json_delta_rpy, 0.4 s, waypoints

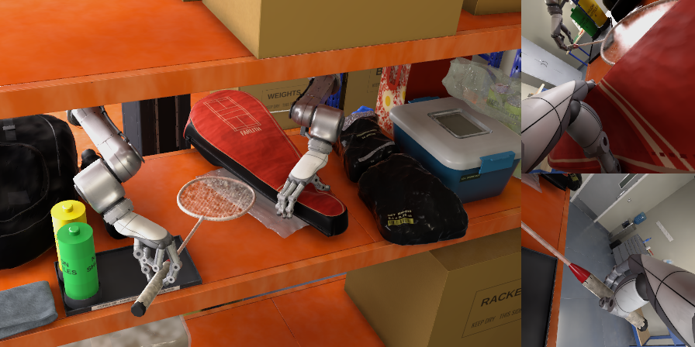R 762 -667 111, 27 -17 -95, 82 56 13, 19, tips 17 41 134, 26 76 136, 6 76 135, -11 46 60. L 729 -152 35, 21 3 -98, -2 100 2, 104, tips 6 37 116, 25 -136 118, 6 -137 118, -11 -137 115. Base. Camera 1613 -1272 1064, -57 61 -55, 70 71 5

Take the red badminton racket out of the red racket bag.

{"right": {"position": {"x": 0.6, "y": 1.1, "z": -0.5}, "rotation": {"roll": -0.5, "pitch": 0.5, "yaw": -0.2}, "grip": 0.04, "thumb": {"thumb_x": 10.0, "thumb_y": 42.9, "thumb_z": -25.9}, "index": {"index_x": -2.6, "index_y": -23.8, "index_z": -8.0}, "middle": {"middle_x": 0.1, "middle_y": -21.0, "middle_z": -9.2}, "ring": {"ring_x": 0.0, "ring_y": -0.8, "ring_z": 0.7}}, "left": {"position": {"x": 0.4, "y": 1.4, "z": -14.7}, "rotation": {"roll": -1.3, "pitch": 0.2, "yaw": 0.1}, "thumb": {"thumb_x": -1.1, "thumb_y": -8.0, "thumb_z": 5.8}, "index": {"index_x": -0.2, "index_y": 4.2, "index_z": 2.8}, "middle": {"middle_x": 0.0, "middle_y": 3.1, "middle_z": 1.5}, "ring": {"ring_x": 0.0, "ring_y": 6.0, "ring_z": 5.0}}, "base": {"forward": 0.0, "left": -0.1, "turn_left": 0.0}}
